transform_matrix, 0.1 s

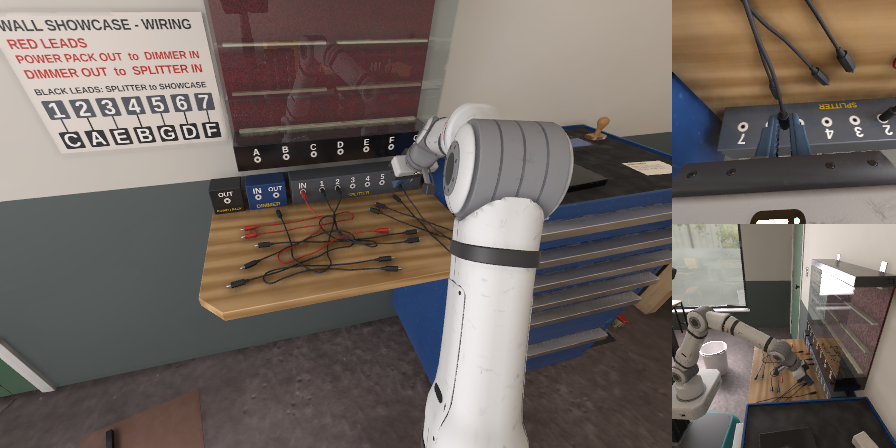R 742 -124 73, 59 10 -80, -17 99 0, 12. Base. Camera 10 141 480, 80 -9 -59, -11 -99 0
matrix: -0.790 -0.170 0.589 0.742 -0.136 0.985 0.102 -0.124 -0.598 0.001 -0.802 0.073; gripper: 0.012
base: 0.000 0.000 0.000

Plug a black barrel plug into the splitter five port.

matrix: -0.794 -0.135 0.592 0.736 -0.108 0.991 0.081 -0.104 -0.598 0.001 -0.802 0.069; gripper: 0.000
